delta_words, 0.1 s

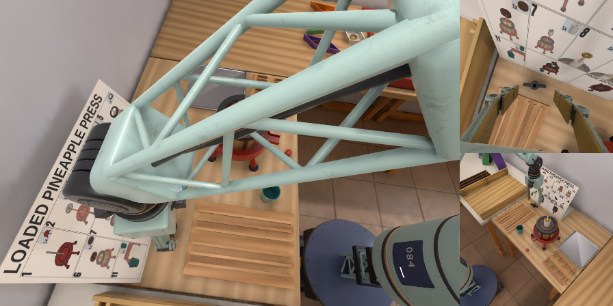R -107 591 101, 2 100 1, -12 -1 99, 99. Base. Camera 680, 7 89 44, 100 -8 0

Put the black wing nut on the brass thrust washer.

R left 6 down 18 near 8 tipnear 1 ccw 2 tipleft 1 B500500500
